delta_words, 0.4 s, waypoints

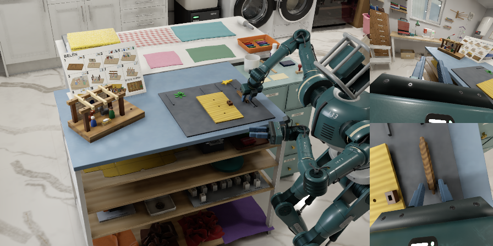R 345 1193 2046, -14 91 40, 95 0 33, 35. L 289 1039 1501, -100 0 5, 5 1 100, 30. Base. Camera 1225, 0 55 83, 100 0 0

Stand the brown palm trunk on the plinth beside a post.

R down 6 tipaway 0 L right 0 B500500500
